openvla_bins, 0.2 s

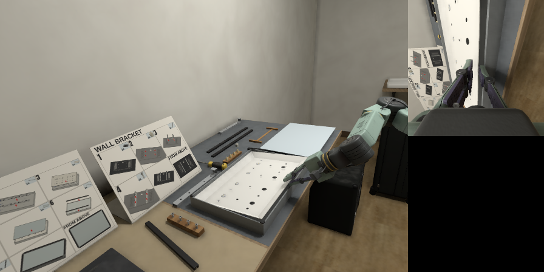R 322 161 886, -55 49 68, 58 81 -12, 13. Base. Camera 548, -9 -94 -34

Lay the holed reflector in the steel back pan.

133 128 124 128 128 128 30 128 128 128
